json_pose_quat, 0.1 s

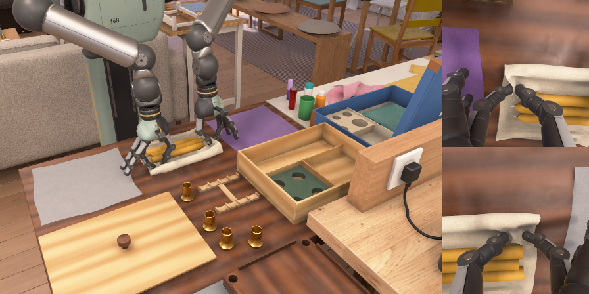R 602 -140 818, 14 0 -99, -4 -100 0, 19, tips 0 -19 145, 23 103 129, 0 18 146, -23 100 131. L 611 41 842, 14 -1 -99, -5 -100 1, 0, tips 0 8 146, 23 -78 145, 0 -7 148, -23 -77 145. Base. Camera 1503 -515 1505, -70 46 -55, 55 83 0
{"right": {"position": [0.602, -0.140, 0.818], "rotation": [0.001, 0.997, -0.022, 0.072], "gripper": 0.019, "thumb": [0.000, -0.019, 0.145], "index": [0.023, 0.103, 0.129], "middle": [0.000, 0.018, 0.146], "ring": [-0.023, 0.100, 0.131]}, "left": {"position": [0.611, 0.041, 0.842], "rotation": [0.005, 0.997, -0.025, 0.071], "gripper": 0.000, "thumb": [0.000, 0.008, 0.146], "index": [0.023, -0.078, 0.145], "middle": [0.000, -0.007, 0.148], "ring": [-0.023, -0.077, 0.145]}, "base": [0.000, 0.000, 0.000]}

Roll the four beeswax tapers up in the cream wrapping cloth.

{"right": {"position": [0.602, -0.138, 0.816], "rotation": [0.001, 0.997, -0.022, 0.070], "gripper": 0.012, "thumb": [0.000, -0.016, 0.145], "index": [0.023, 0.103, 0.128], "middle": [0.000, 0.015, 0.146], "ring": [-0.023, 0.102, 0.129]}, "left": {"position": [0.612, 0.041, 0.842], "thumb": [0.000, -0.008, 0.139], "middle": [0.000, 0.016, 0.136], "ring": [-0.023, -0.078, 0.145]}}
